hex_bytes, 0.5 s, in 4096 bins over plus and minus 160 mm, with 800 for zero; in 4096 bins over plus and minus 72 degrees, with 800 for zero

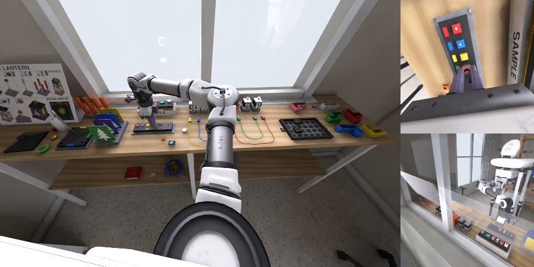R -250 482 514, -1 100 -1, -5 1 100, 17. Base. Camera 525, 0 74 67, 100 0 0

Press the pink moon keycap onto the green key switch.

8008028B9800800800FF2800800800
